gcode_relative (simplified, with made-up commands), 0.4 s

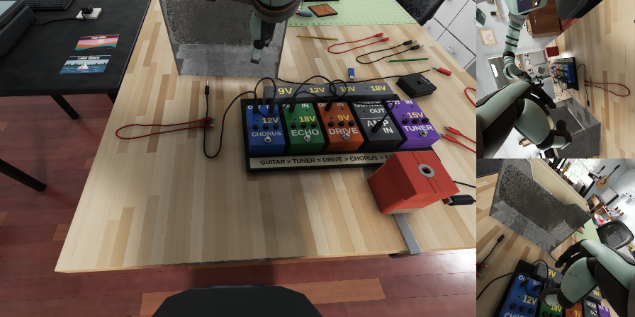R 567 -50 242, 3 9 -100, 96 -29 0, 13, tips 14 21 91, 14 58 92, 5 36 62. L 501 421 297, 73 -22 -64, 29 96 0, 13, tips 14 -21 90, 14 -58 92, 6 -36 62. Base. Head -1 44. Camera 195 -2 472, 54 -2 -84, -2 -100 1

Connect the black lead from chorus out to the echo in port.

T1 G91 G1 X-1.0 Y1.8 Z0.7 A-0.2 B0.0 C0.0 S13.1
T2 G91 G1 X-1.1 Y2.0 Z-0.2 A-0.1 B0.0 C0.0 S13.1
M100 (base) 15.4 86.6 9.3
